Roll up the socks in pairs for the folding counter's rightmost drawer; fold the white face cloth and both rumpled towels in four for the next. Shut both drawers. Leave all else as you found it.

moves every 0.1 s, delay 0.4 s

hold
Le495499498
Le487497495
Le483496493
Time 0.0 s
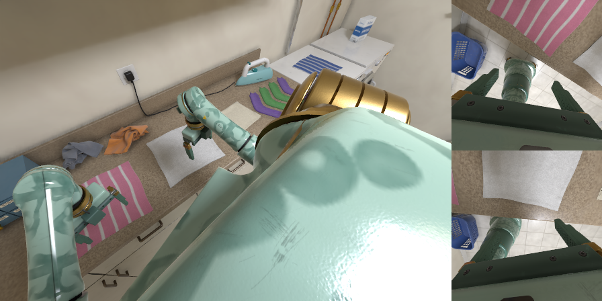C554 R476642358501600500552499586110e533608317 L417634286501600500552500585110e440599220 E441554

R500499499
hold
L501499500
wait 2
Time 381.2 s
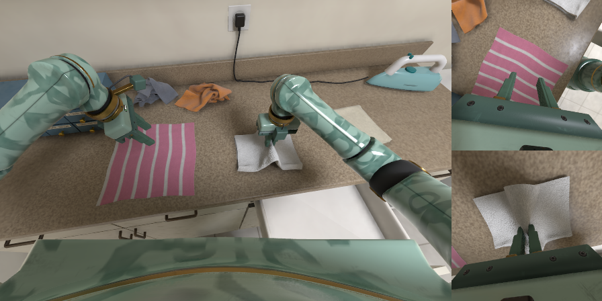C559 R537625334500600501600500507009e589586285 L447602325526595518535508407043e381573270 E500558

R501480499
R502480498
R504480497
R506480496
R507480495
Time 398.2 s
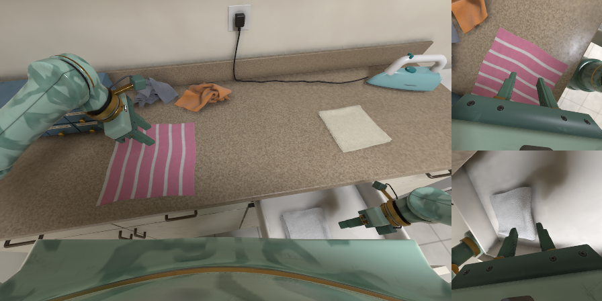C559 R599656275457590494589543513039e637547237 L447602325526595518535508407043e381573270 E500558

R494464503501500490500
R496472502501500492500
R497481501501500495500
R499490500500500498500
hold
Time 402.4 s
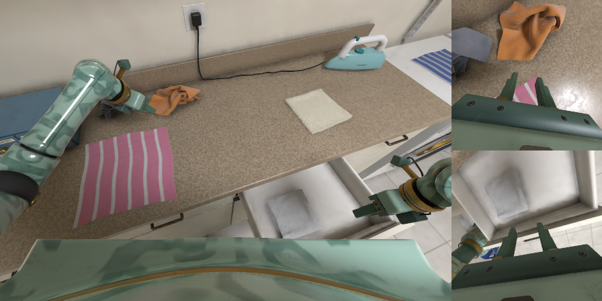C559 R594628277483599498598517514042e637526236 L430620370516589543592502461037e398583280 E500558

L493507519502495500500
L496502510501497500500
L499500503
hold
hold
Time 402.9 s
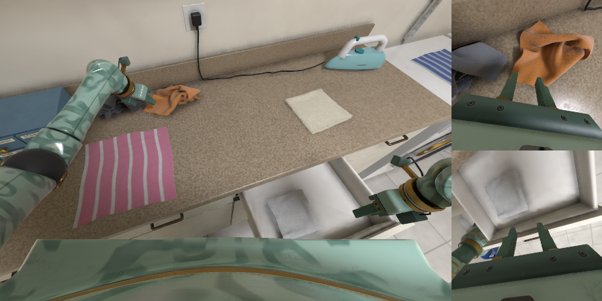C559 R594628277483599498598517514042e637526236 L424628387512587548597500475037e408580290 E500558

L500502500
L500504500
L500508500
L500510500501500500500
L499512499
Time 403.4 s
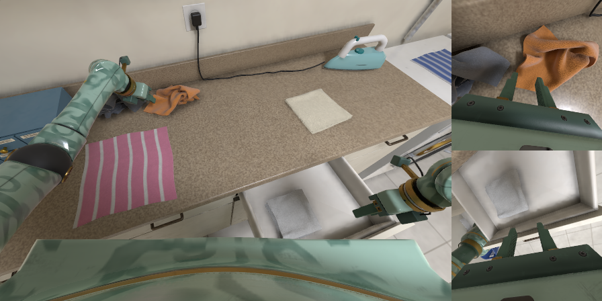C559 R594628277483599498598517514042e637526236 L423628389511587548597500477037e408580290 E500558

L499513499
L500513499
L500511499
L500509499
L499506500
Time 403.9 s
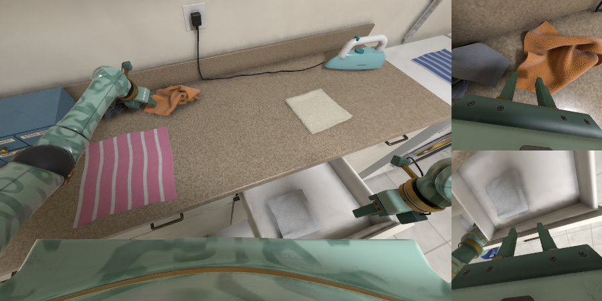C559 R594628277483599498598517514042e637526236 L423634389511586549597500477037e409581290 E500558

L500503500
L500500500500499500497
L500500499500499500496
hold
L500499500500500500503
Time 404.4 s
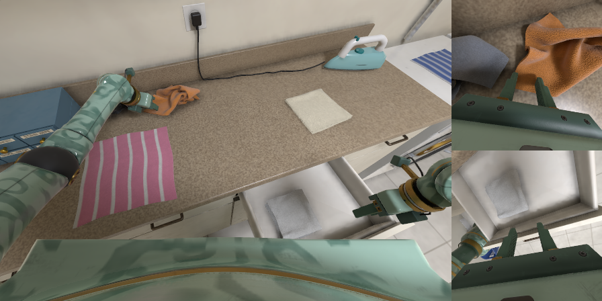C559 R594628277483599498598517514042e637526236 L423638389511586549597500477037e411582290 E500558

L500499500
hold
hold
L500500500
L500502500
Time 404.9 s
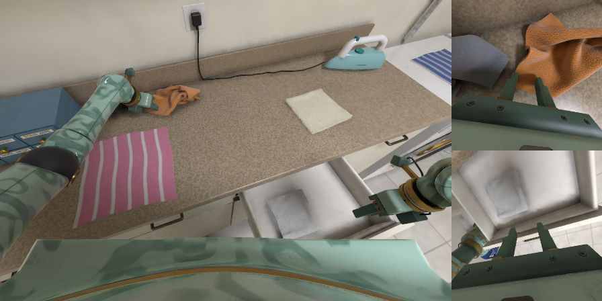C559 R594628277483599498598517514042e637526236 L423638389511587549598500478036e411582290 E500558

L500503500
L500503499
L500503499500500500490
L500503499500500500490
L500502499500500500490
L499502500500500500504
L499503500500500500497
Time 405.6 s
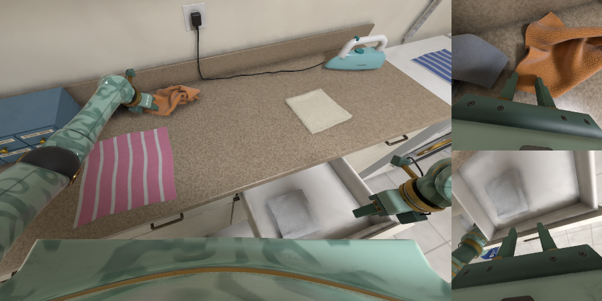C559 R594628277483599498598517514042e637526236 L423639389511586549597500478036e411582290 E500558

hold
hold
hold
L500502499499500500492
L500503499
